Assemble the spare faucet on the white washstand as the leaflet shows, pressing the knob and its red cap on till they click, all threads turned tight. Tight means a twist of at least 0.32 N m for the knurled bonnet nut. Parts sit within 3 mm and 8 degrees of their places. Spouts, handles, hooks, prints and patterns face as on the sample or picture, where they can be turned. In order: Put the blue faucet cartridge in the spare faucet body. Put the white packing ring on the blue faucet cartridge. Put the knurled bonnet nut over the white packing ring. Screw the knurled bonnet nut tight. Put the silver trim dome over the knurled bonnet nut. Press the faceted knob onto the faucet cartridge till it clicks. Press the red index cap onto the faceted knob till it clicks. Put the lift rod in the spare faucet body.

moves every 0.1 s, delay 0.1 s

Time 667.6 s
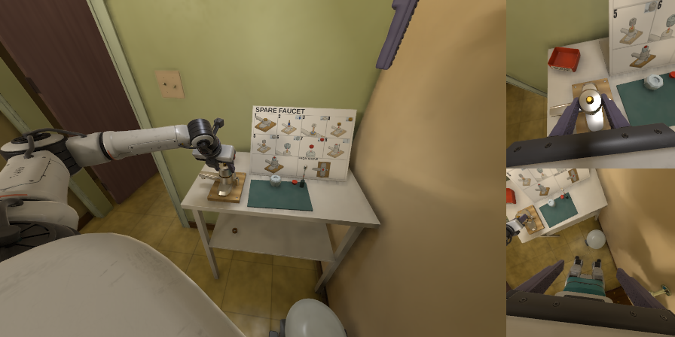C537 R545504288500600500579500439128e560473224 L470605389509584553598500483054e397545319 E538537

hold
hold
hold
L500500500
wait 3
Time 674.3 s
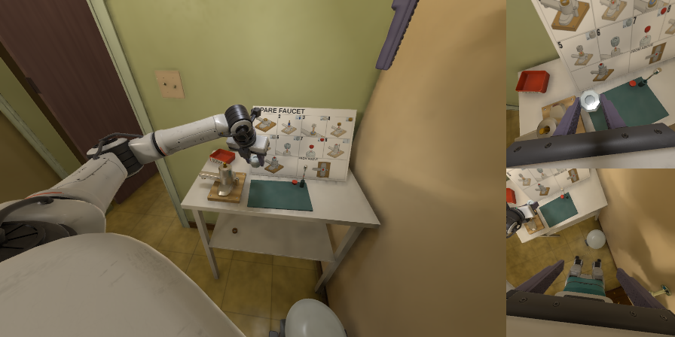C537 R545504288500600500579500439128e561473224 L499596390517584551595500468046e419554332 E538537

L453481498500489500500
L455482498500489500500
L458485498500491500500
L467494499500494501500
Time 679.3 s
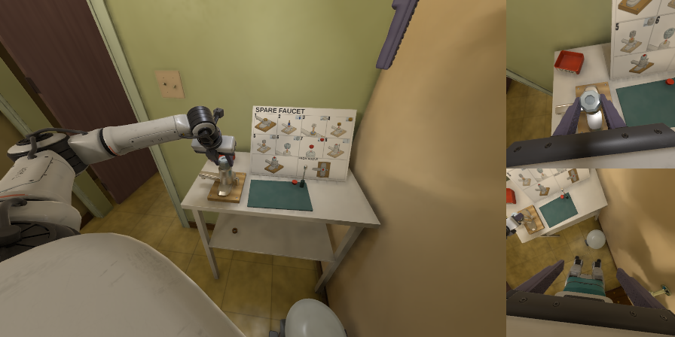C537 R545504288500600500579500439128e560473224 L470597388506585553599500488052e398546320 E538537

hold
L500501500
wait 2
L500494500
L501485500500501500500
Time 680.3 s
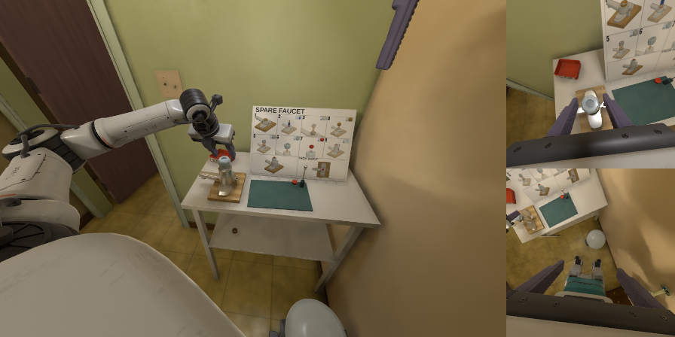C537 R545504288500600500579500439128e560473224 L472585389512585552597500477061e398544320 E538537

L530490502500518500500
L534501502501518500500
L535510502501518499500
L534513501500518499500
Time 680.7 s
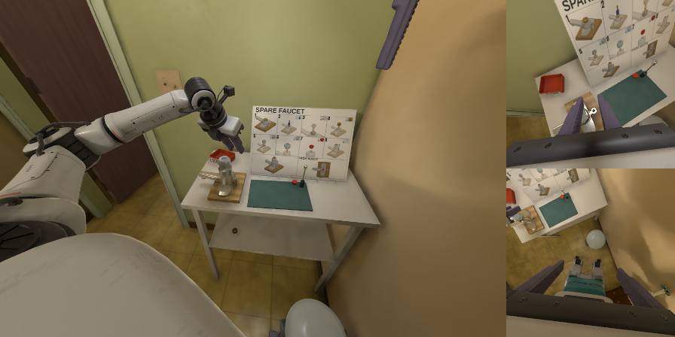C537 R545504288500600500579500439128e560473224 L485582389526584547587500451035e402545324 E538537

L534514501500519500500
L533514501501519500500
L533514501501518499500
L533514501500518499500
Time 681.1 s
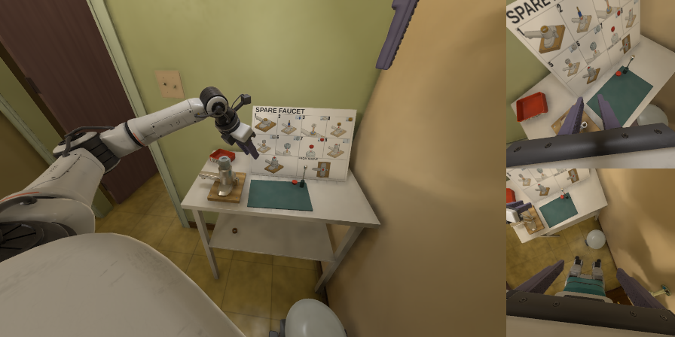C537 R545504288500600500579500439128e560473224 L500588390538584538570500429035e409549328 E538537

L533515501500518500500
L533515501501518500500
L533514501501518499500
L532514500500518499500
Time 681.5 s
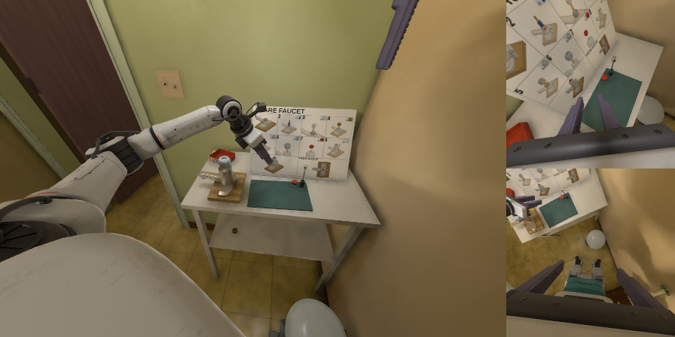C537 R545504288500600500579500439128e560473224 L514594390548584527548500412035e419553332 E538537

L532514500500518499500
L533514500501518500500
L532514500501518500500
L532514500500518499500
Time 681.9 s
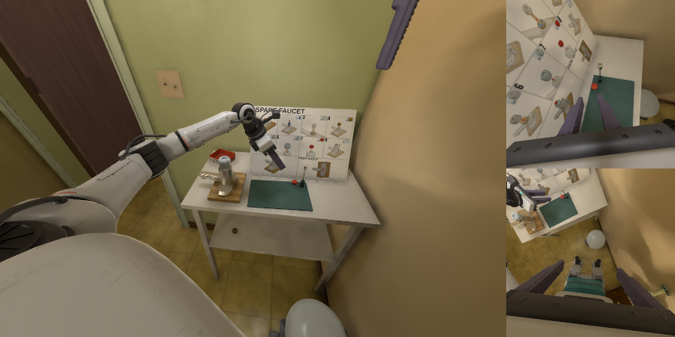C537 R545504288500600500579500439128e560473224 L529601390554584512523500403035e433557335 E538537

L531514501500518499500
L531514501501517500500
L526518501501514500500
L520520501501510500500
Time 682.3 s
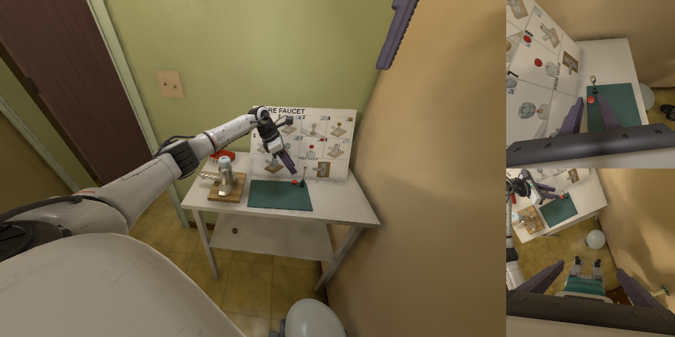C537 R545504288500600500579500439128e560473224 L542607391556583497496499400035e452557337 E538537

L511517501
L504513501501501500500
L499510501
L499508501
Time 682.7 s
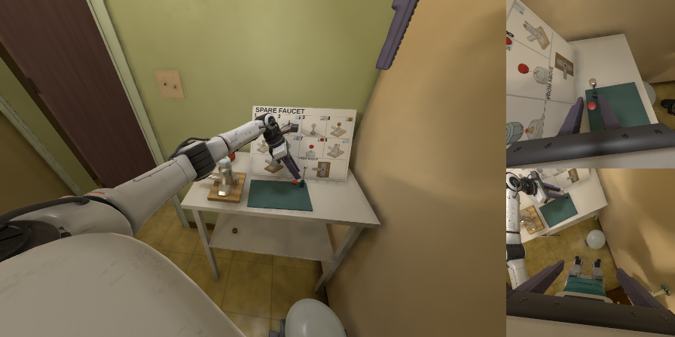C537 R545504288500600500579500439128e560473224 L546614391555583494489500401035e463558335 E538537

L500504501
hold
L500500500
hold
L500501500
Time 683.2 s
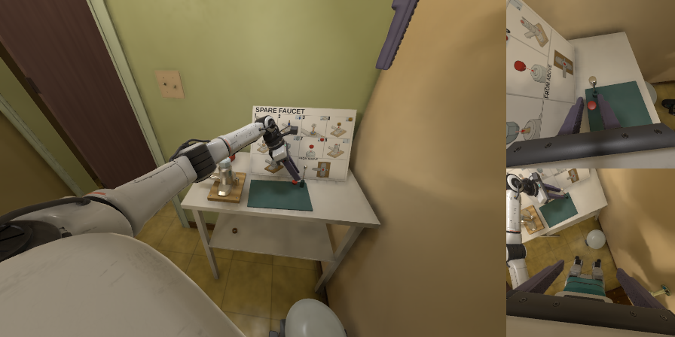C537 R545504288500600500579500439128e560473224 L546615391555583495490500401035e463558335 E538537

L500505500
L500510500
L501514500
L501516500
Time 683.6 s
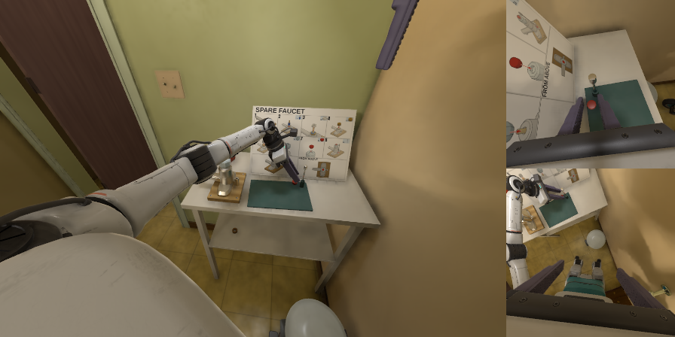C537 R545504288500600500579500439128e560473224 L546618391555583495490500401035e463559335 E538537

L500514501
L500509501
hold
hold
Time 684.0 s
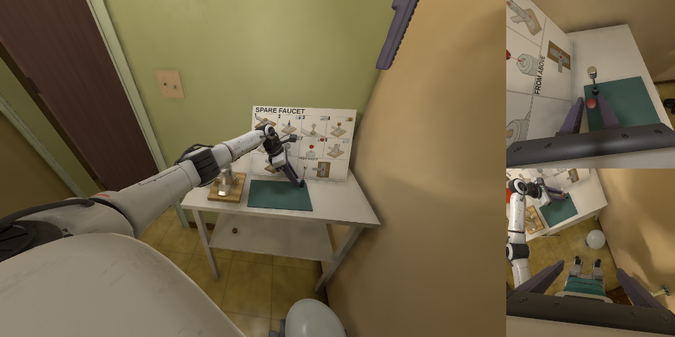C537 R545504288500600500579500439128e560473224 L547623391556583494490500401035e465561334 E538537

L500500500500500500476
hold
hold
hold
hold
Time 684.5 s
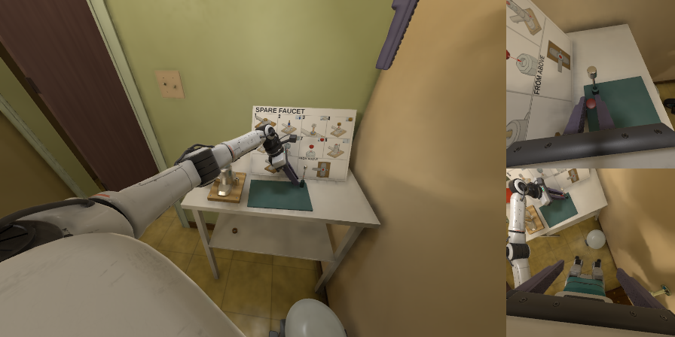C537 R545504288500600500579500439128e560473224 L547623391556583494490500401022e466561334 E538537

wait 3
L500493500500499500500
L498484500500498500500
L492472501500493500500
L483464501500487500500
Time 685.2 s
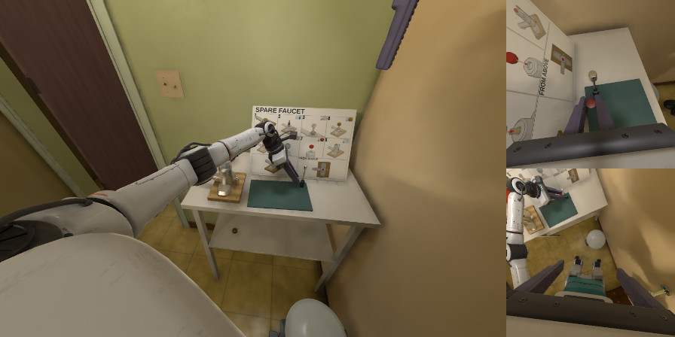C537 R545504288500600500579500439128e560473224 L546619391555583496493500400022e463560335 E538537

L471465500499484500500
L460470499499482499500
L454475498499482499500
L451477497499482500500
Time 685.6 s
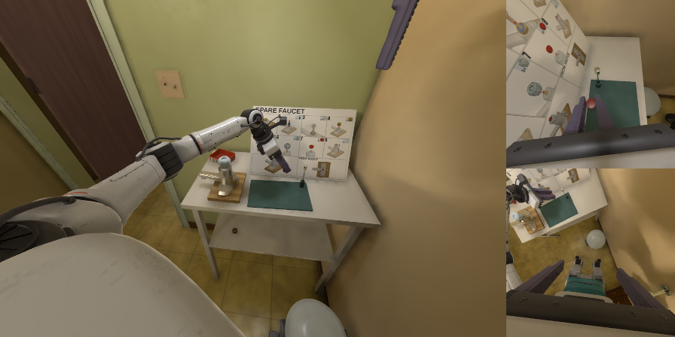C537 R545504288500600500579500439128e560473224 L532604391555583511518501402022e441559336 E538537

L451479497499482500500
L451479498500482500500
L451480499500482500500
L451480499499481500500
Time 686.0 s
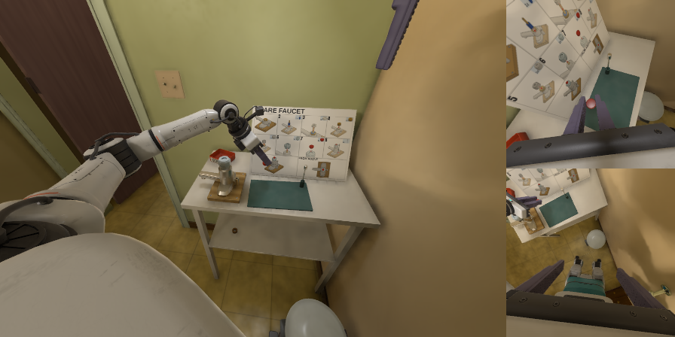C537 R545504288500600500579500439128e561473224 L510595391550583526545501410022e418554331 E538537

L451480498499481500500
L450479498499482500500
L450480498499482501500
L452482498499482501500
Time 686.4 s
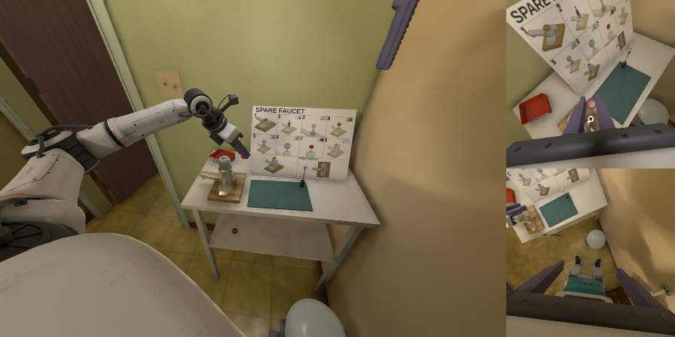C537 R545504288500600500579500439128e561473224 L488586390541583538568500427022e401546323 E538537

L459488498500486500500
L468496498500490500500
L481504499
L493509500
